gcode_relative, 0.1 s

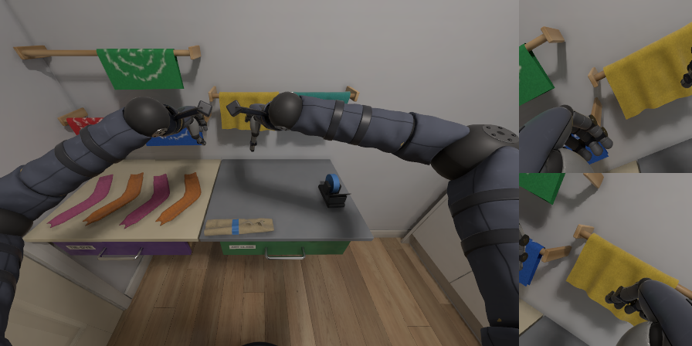R 650 28 1104, 37 28 -88, 90 13 42, 96, tips 16 -12 123, 21 104 125, 4 106 125, -13 106 121, -27 101 104. L 637 178 1104, 44 -16 -88, -90 -13 -42, 40, tips 15 -20 124, 21 -74 125, 4 -74 125, -12 -75 122, -28 -77 109. Base. Head 0 39. Camera 136 0 1354, 78 0 -63, 0 -100 0

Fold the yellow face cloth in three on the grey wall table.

T1 G91 G1 X-0.2 Y0.0 Z9.6
T2 G91 G1 X-0.2 Y0.0 Z9.6 A0.0 B0.0 C0.0 S39.8
